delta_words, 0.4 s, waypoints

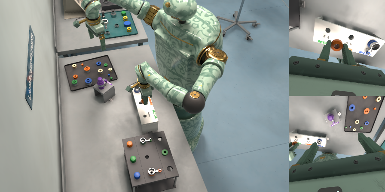R -244 866 1101, 0 100 0, -59 0 80, 110. L -1 1073 883, 1 100 0, -30 0 95, 31. Base. Camera 1254, 0 76 65, 100 0 0

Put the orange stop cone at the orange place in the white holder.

R right 0 tipaway 0 L left 19 down 45 away 53 cw 2 close 3
